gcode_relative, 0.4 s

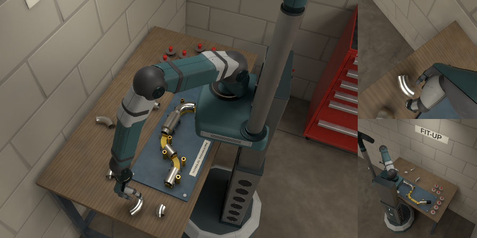R 329 379 918, -60 1 -80, 80 -2 -60, 29, tips 15 16 124, 15 77 125, 7 43 74. Base. Camera 14 849 2162, 16 -58 -80, -96 -27 0

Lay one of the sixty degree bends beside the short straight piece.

G91 G1 X-3.1 Y-0.4 Z-29.9 A-0.1 B0.1 C0.7 S29.1
